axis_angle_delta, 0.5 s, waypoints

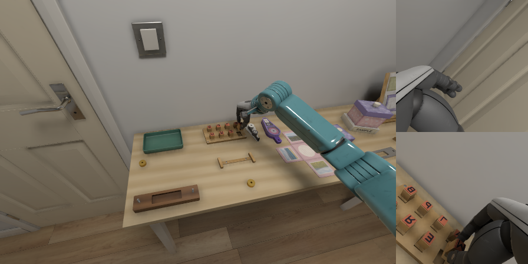R 609 -287 69, 0 0 -100, 100 4 0, 4, tips 15 33 124, 15 61 125, 6 44 68. L 376 425 544, 99 -7 -10, -6 -99 10, 96, tips 15 12 123, 21 -106 124, 4 -106 125. Base. Head -11 44. Camera 165 -16 502, 70 -14 -70, -20 -98 0

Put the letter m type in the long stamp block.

right position: -6.0 9.6 3.9; rotation: 0.00 0.01 1.00 42.6; gripper: 0.0; thumb: 0.2 1.6 -0.6; index: 0.3 -1.6 -0.5; middle: 0.0 0.0 -0.4
left position: 0.0 0.0 0.0
base: 0.0 0.0 0.0
head: 0.1 0.0
